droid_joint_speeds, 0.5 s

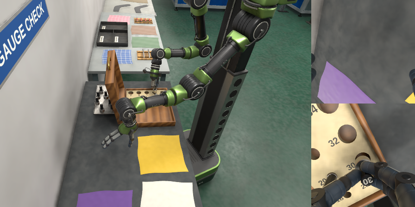R joints 4 -27 125 27 -77 129, 312 -197 89, -10 -6 -99, -68 -72 11, 3, tips 0 -10 144, 12 5 146, -12 15 146. L joints 0 37 56 0 -104 0, 727 221 135, 48 0 -88, -88 0 -48, 126, tips 0 75 145, 12 -74 147, -12 -74 147. Torso joints 781. Base. Camera 919 875 1015, -38 -65 -66, -89 45 7

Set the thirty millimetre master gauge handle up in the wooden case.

[0.01, 0.00, -0.05, 0.01, 0.04, -0.03, 1.00, 0.000, 0.000, 0.000, 0.000, 0.000, 0.000, 0.000, -0.002, -0.002, 0.00, 0.00, 0.00, 0.00, 0.00, 0.00, 0.00, 0.000, 0.000, 0.000, 0.000, 0.000, 0.000, 0.000, 0.000, 0.000, 0.000, 0.000, 0.000, 0.000]
